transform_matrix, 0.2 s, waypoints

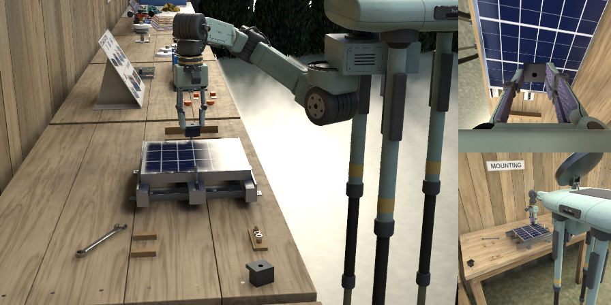R 605 16 165, 0 1 -100, 99 13 1, 39. Base. Camera 653 1662 599, -8 -95 -31, -100 9 -1
matrix: -0.133 0.991 0.005 0.605 0.991 0.133 0.007 0.016 0.006 0.006 -1.000 0.165; gripper: 0.039
base: 0.000 0.000 0.000

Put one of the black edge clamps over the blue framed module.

matrix: -0.059 0.998 -0.004 0.605 0.998 0.059 -0.002 -0.047 -0.002 -0.004 -1.000 0.166; gripper: 0.000
